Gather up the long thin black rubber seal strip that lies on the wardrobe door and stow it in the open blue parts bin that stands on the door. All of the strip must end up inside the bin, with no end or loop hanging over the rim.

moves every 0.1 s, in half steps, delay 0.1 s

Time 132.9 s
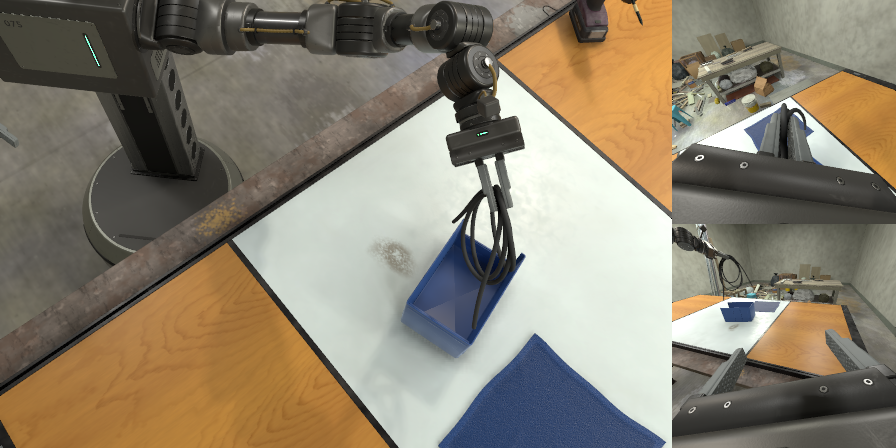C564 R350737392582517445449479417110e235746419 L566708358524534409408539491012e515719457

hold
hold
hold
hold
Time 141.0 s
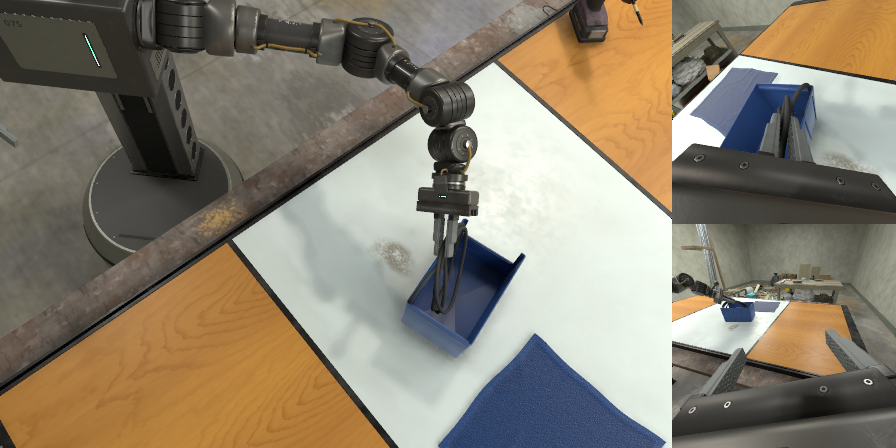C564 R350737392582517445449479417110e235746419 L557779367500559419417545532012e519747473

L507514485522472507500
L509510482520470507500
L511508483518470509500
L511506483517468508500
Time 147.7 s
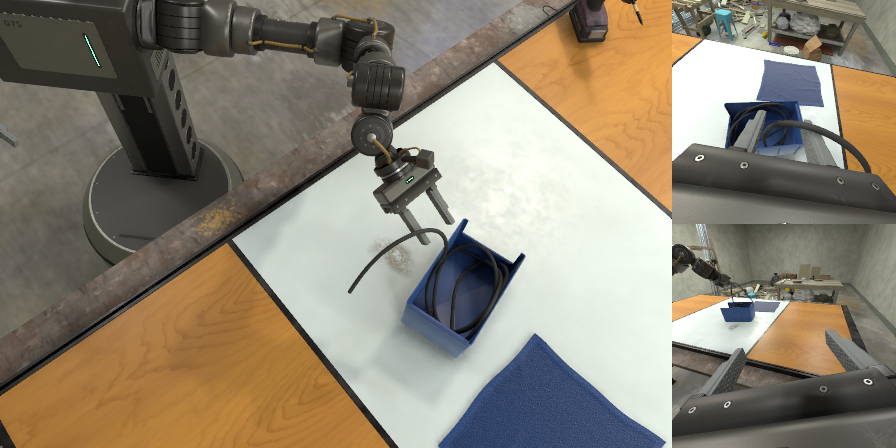C564 R350737392582517445449479417110e235746419 L550749367558553438424508435050e518737464

hold
hold
hold
hold
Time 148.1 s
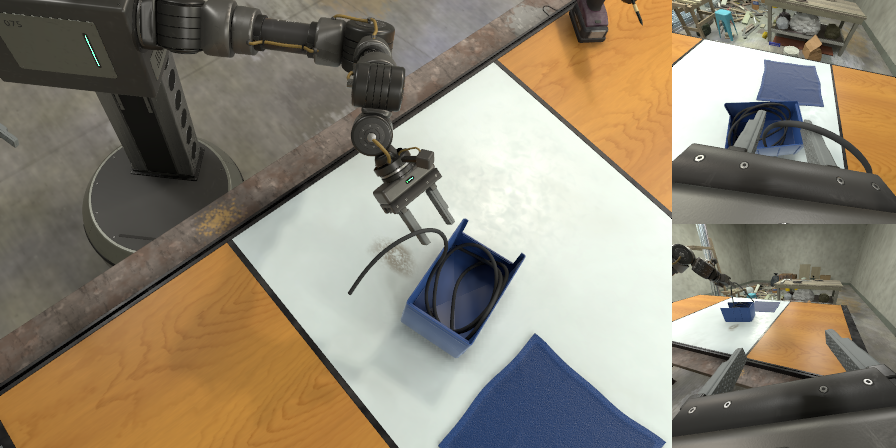C564 R350737392582517445449479417110e235746419 L550749367558553438424508435050e518737464

hold
hold
hold
hold
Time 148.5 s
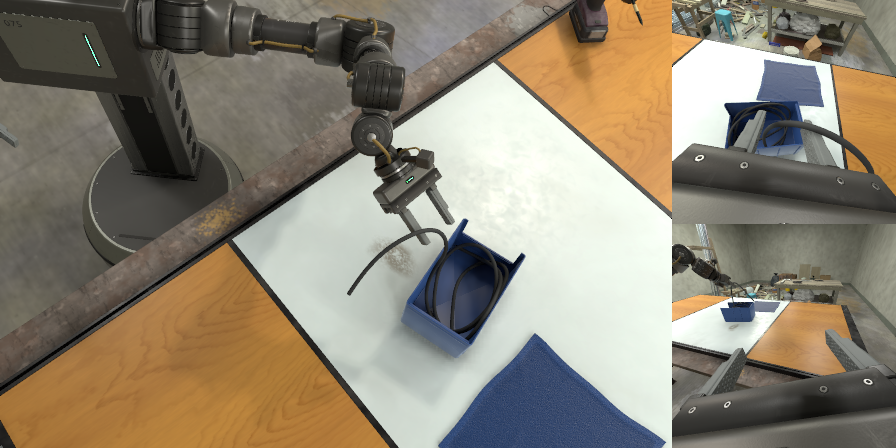C564 R350737392582517445449479417110e235746419 L550749367558553438424508435050e518737464

hold
hold
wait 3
L502496497497504490500
L506494495496506482500
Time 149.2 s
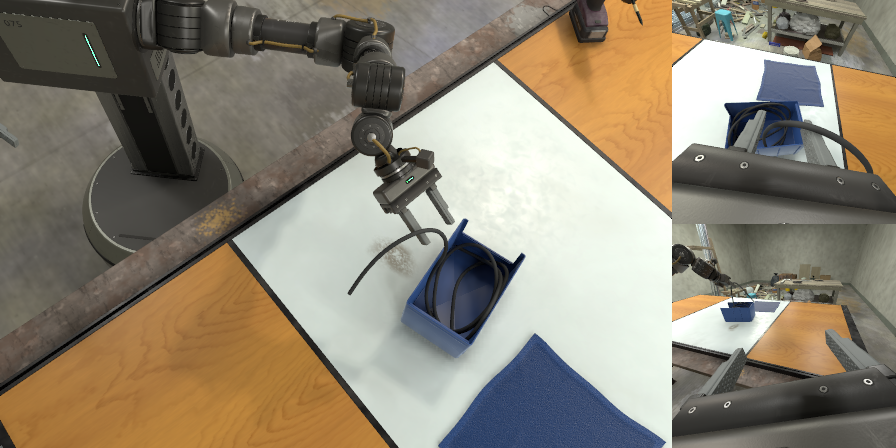C564 R350737392582517445449479417110e235746419 L550749367558553438424508435050e519738465

L509492494495508476500
L510490493493510472500
L509490492491510468500
L509488492491510468500
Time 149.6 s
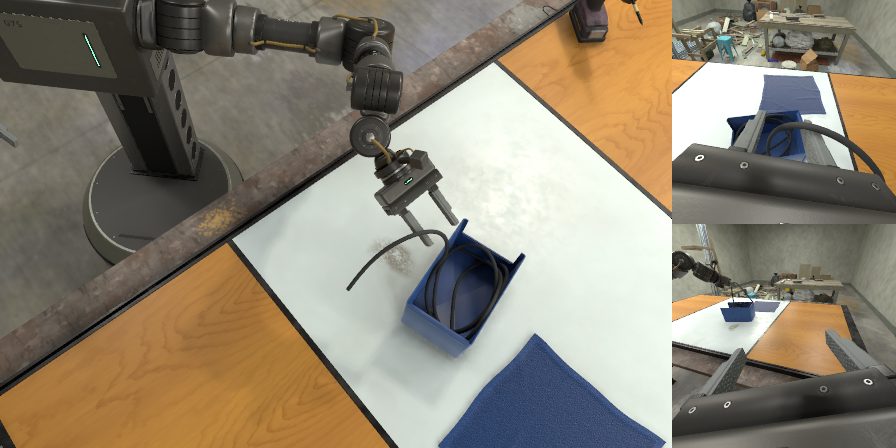C564 R350737392582517445449479417110e235746419 L552747365563537432423522440050e519743471

L508486493493510467500
L508486493492508464500
L509486494491506466500
L508486496493506467500e498520529
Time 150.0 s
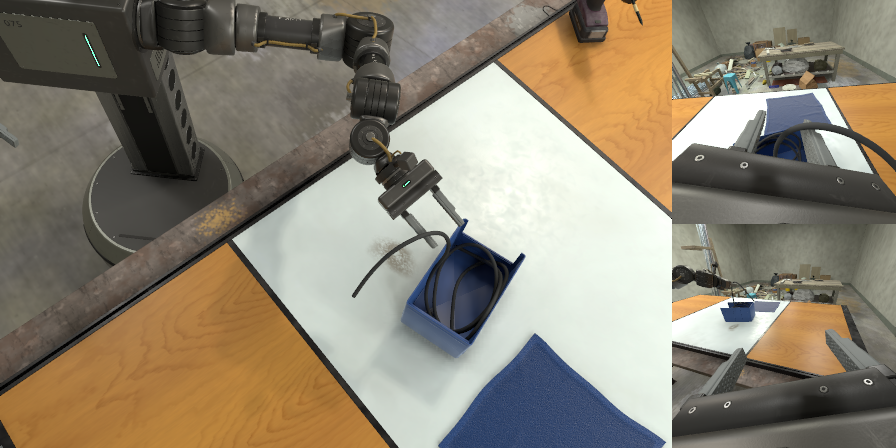C564 R350737392582517445449479417110e235746419 L554745364566520428426536443050e519748479

L505486496491504468500
L504488495493504472460
L502492497494502478460
L501492498495502486460
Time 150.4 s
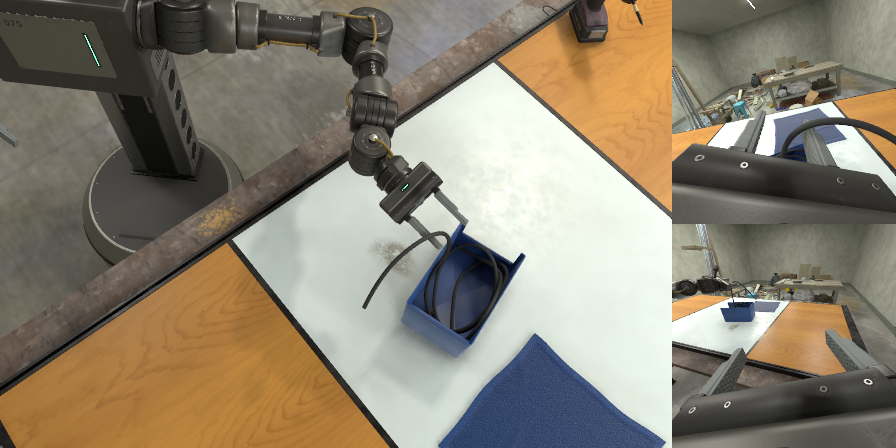C564 R350737392582517445449479417110e235746419 L555742363566501425434549443045e519749482

L500494500498500493460
L500496500500500497470
L500498500498500499500
hold
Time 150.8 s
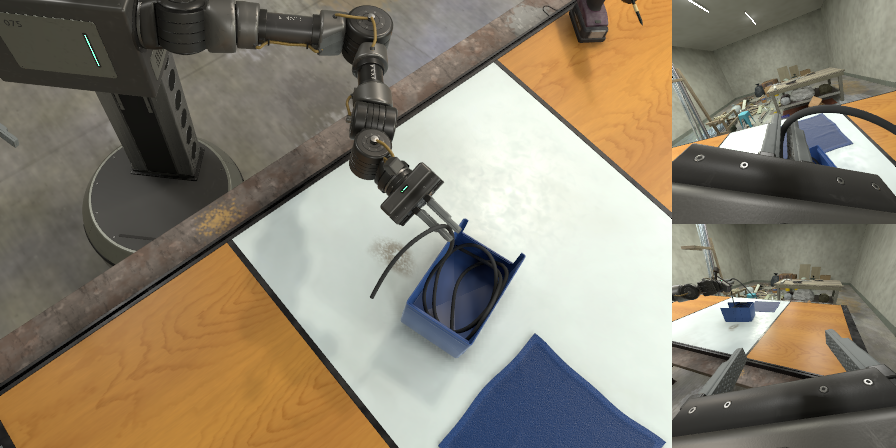C564 R350737392582517445449479417110e235746419 L555742363566499425436551443007e519749482

L500500500
hold
hold
hold
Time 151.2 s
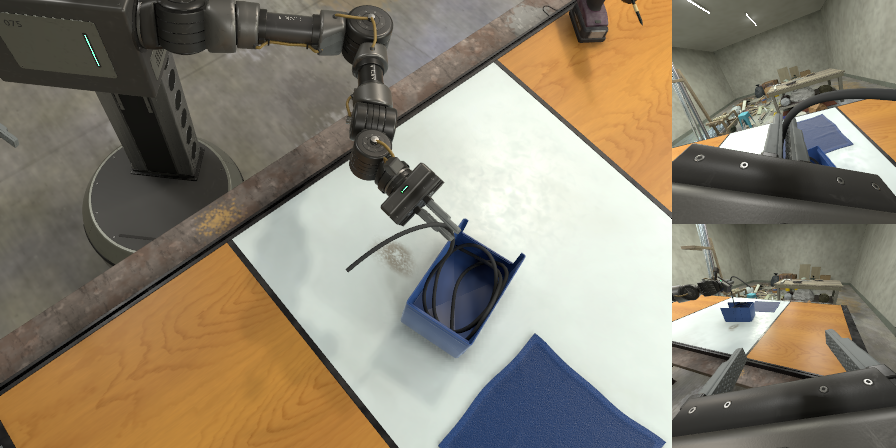C564 R350737392582517445449479417110e235746419 L555742363566498425436550442007e519749482

hold
hold
hold
hold
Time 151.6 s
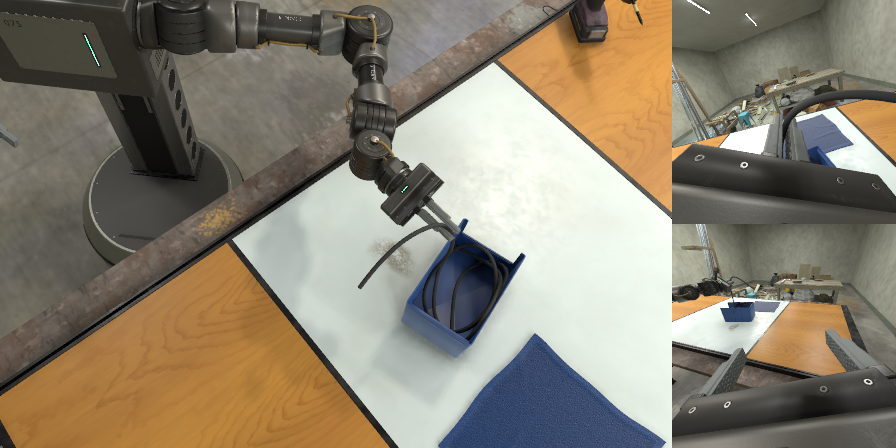C564 R350737392582517445449479417110e235746419 L555742363566498425436550442007e519749482

hold
hold
hold
hold
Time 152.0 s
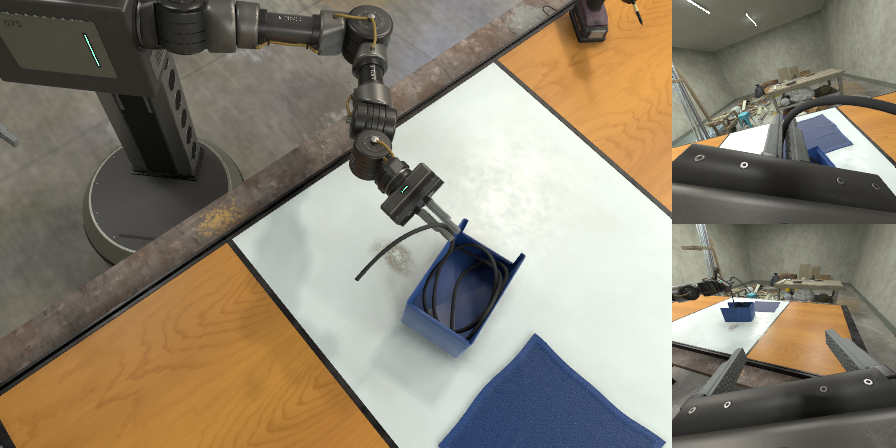C564 R350737392582517445449479417110e235746419 L555742363566498425436550442007e519749482

L512494507501494506500
L526488512501486511500
L535484514502480514500
L541484516502476517500
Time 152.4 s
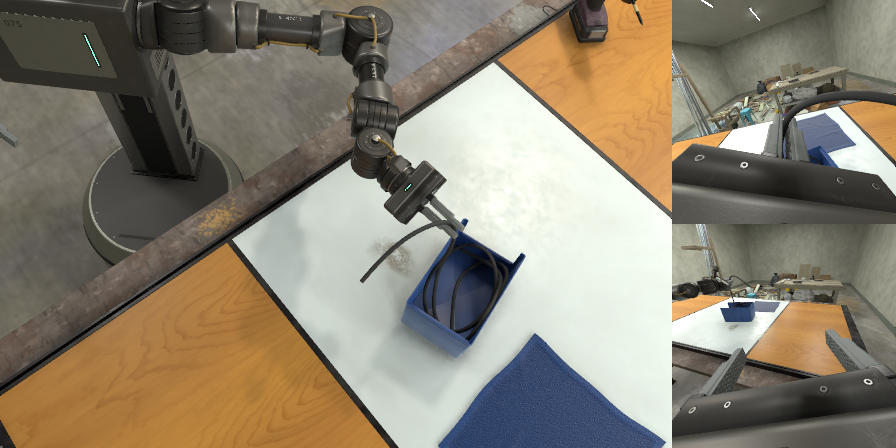C564 R350737392582517445449479417110e235746419 L559740365571502429437547438007e519748480

L545482517501474518500
L547484521501472518500
L543490523502472517500
L539498525506476515500
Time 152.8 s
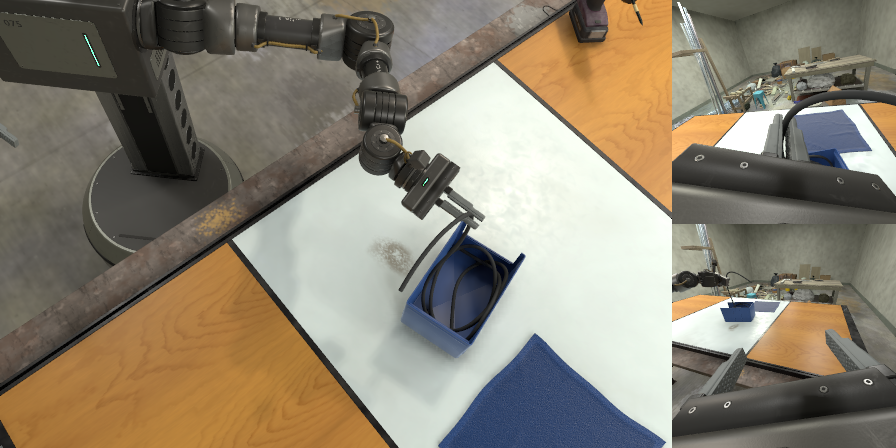C564 R350737392582517445449479417110e235746419 L569737369583514446445540426007e519745473

L531512529510480510500
L523528530516486505500
L516544532523492500500
L512554534530496497500
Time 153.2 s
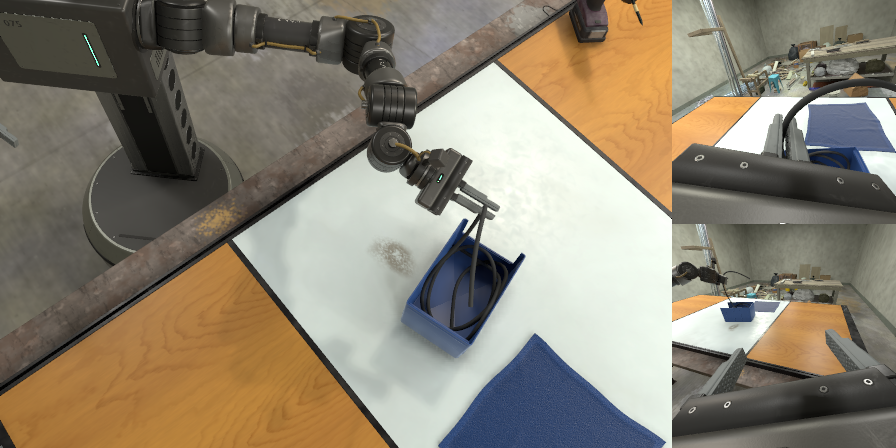C564 R350737392582517445449479417110e235746419 L574741374587522456451544425007e519743471

L508562536531500496500e500520520
L506564535531500496500e503522520
L506564535531502496500
L503566535532502497500
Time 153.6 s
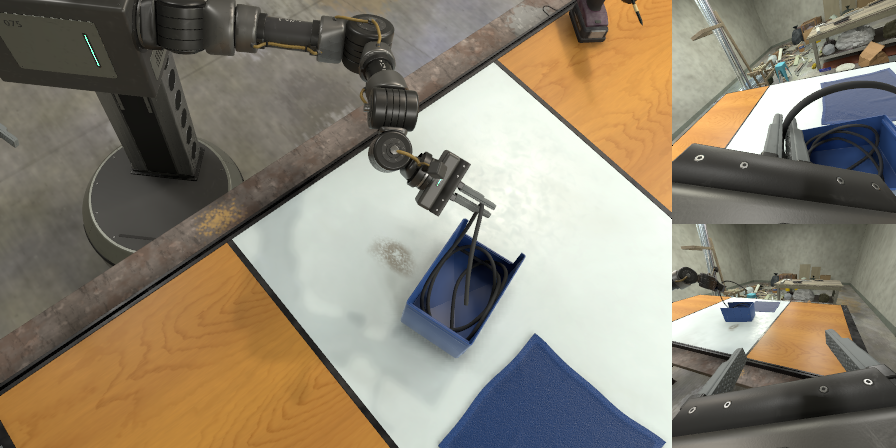C564 R350737392582517445449479417110e235746419 L576754382588528462453561436007e519747475

L503566535532504497500
L504562534531504499500
L501558528530506497500
L498552519527510498500
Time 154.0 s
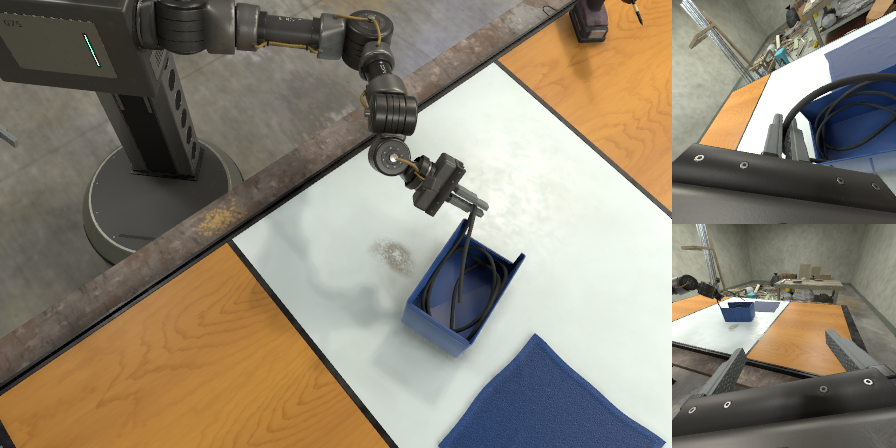C564 R350737392582517445449479417110e235746419 L577767389588535467453575453007e519748479

L492538504523514500500e499510512
L484524488520520500500
L477512470516524502500
L473502457513528503500
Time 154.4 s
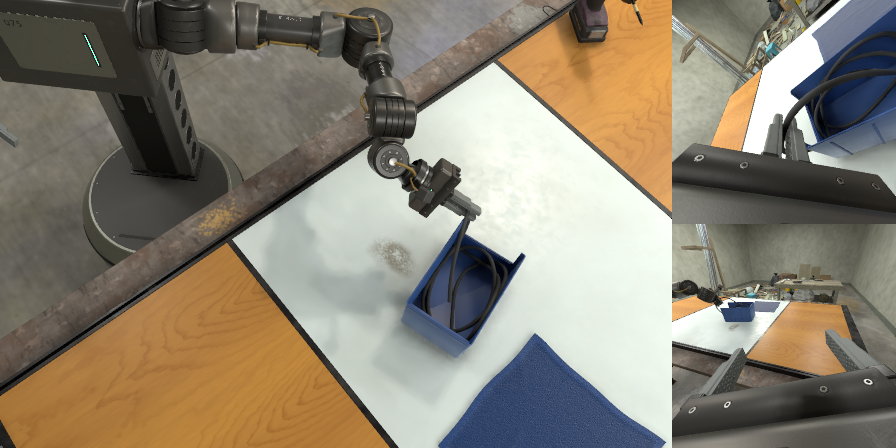C564 R350737392582517445449479417110e235746419 L574775387583540461448582474007e519749481

L469494449512530501500
L466492446510532500500
L465490443510534500500
L467490444510534500500
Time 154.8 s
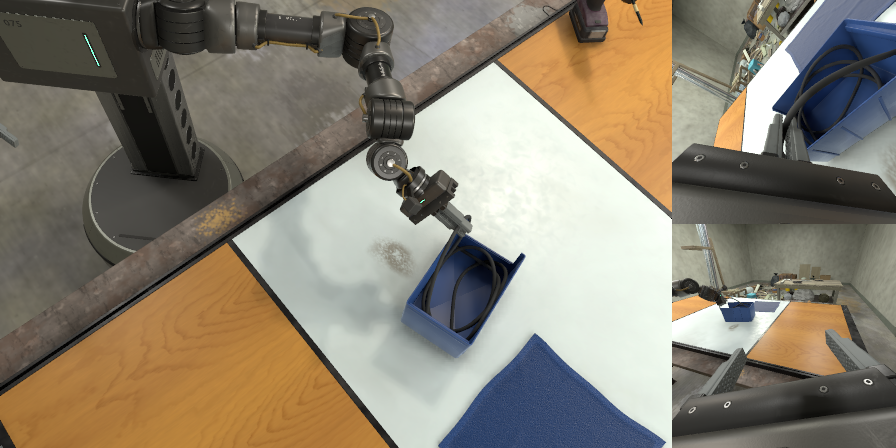C564 R350737392582517445449479417110e235746419 L567774376572545447444583493007e519746478

L467490444510534500500
L467490444510532500500
L466490446510532500500
L469492449508530499500
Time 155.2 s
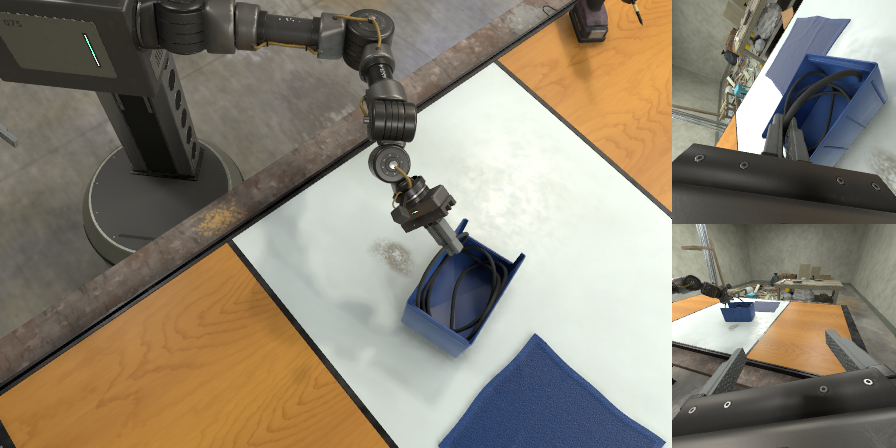C564 R350737392582517445449479417110e235746419 L561772366560549436445583511007e519744473

L476496456508526499500
L484502462510520500500
L495510476510512503500
L509518492509500504500
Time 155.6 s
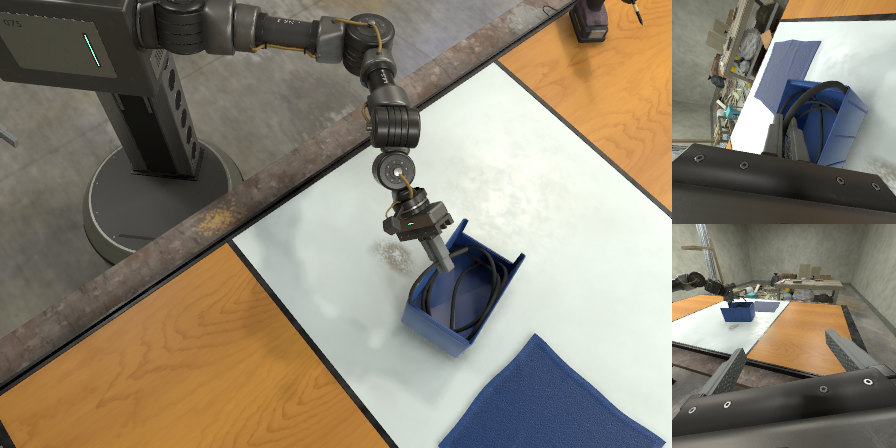C564 R350737392582517445449479417110e235746419 L557772356548554431448581527007e519741467

L522526504508490506500
L529532512510484507500
L533536516510480510500
L535538520508478509500
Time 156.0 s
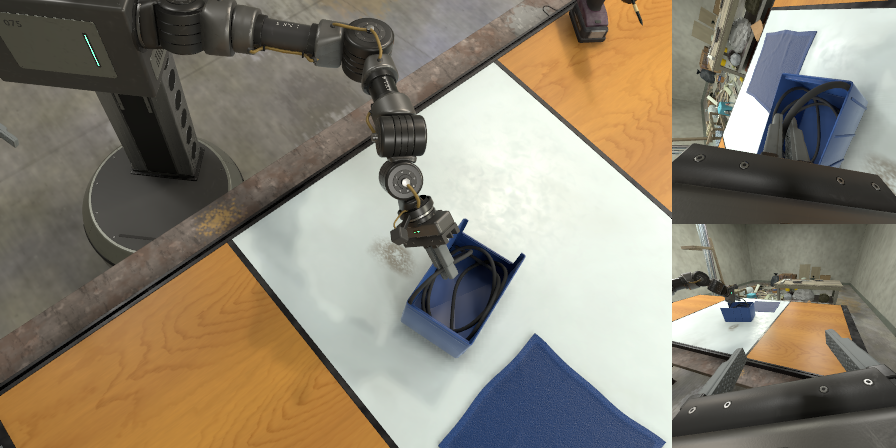C564 R350737392582517445449479417110e235746419 L562779358551561440440576526007e518739462

L535538520508478509500
L535536520508478509500
L534532518507480510500
L529530517507482508500
